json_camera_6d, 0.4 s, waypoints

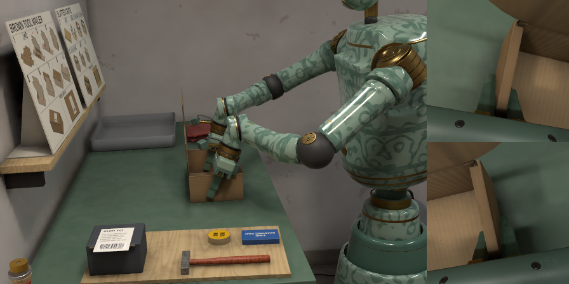R -21 80 1943, -32 92 24, -7 -28 96, 9. L -7 149 1692, -38 90 23, -7 -27 96, 9. Base. Camera 641, -5 -96 -28
{"right": {"position": [-0.021, 0.080, 1.943], "rotation": [-0.946, -0.287, -0.148, -0.066, -0.278, 0.958], "gripper": 0.009}, "left": {"position": [-0.007, 0.149, 1.692], "rotation": [-0.923, -0.349, -0.162, -0.066, -0.271, 0.960], "gripper": 0.009}, "base": [0.000, 0.000, 0.000]}

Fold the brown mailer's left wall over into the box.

{"right": {"position": [-0.021, 0.081, 1.941], "rotation": [-0.947, -0.288, -0.144, -0.064, -0.272, 0.960], "gripper": 0.000}, "left": {"position": [-0.007, 0.148, 1.694], "rotation": [-0.923, -0.348, -0.163, -0.067, -0.271, 0.960], "gripper": 0.000}, "base": [0.006, 0.007, 0.000]}
